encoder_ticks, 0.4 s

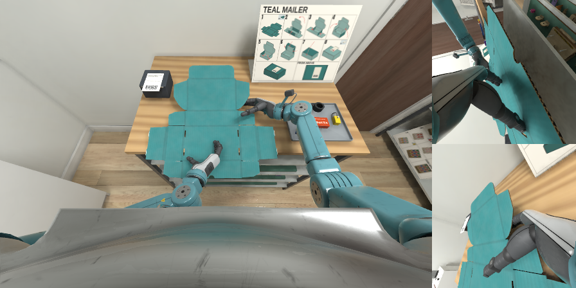R joints 29 13 -7 67 82 -64 28, 547 -100 66, -15 98 -10, 89 9 -44, 96, tips 15 -12 123, 21 107 124, 4 106 126. L joints 10 24 -68 116 -49 -61 3, 375 51 12, 77 37 -51, -46 89 -5, 96, tips 18 12 123, 16 -106 123, 4 -106 125. Torso joints 332. Base. Head 0 62. Camera 123 0 548, 47 0 -88, 0 -100 0
2379,2191,1970,2811,2982,1319,2363,96,15,-12,123,21,107,124,4,106,126,2159,2321,1269,3368,1490,1355,2081,96,18,12,123,16,-106,123,4,-106,125,332,0,0,2048,2047,2753

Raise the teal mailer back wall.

2336,2207,2000,2859,3070,1249,2170,96,15,-12,123,21,106,124,3,106,125,2164,2313,1273,3361,1520,1340,2062,96,21,11,123,27,-107,123,4,-106,125,331,0,0,2048,2047,2753
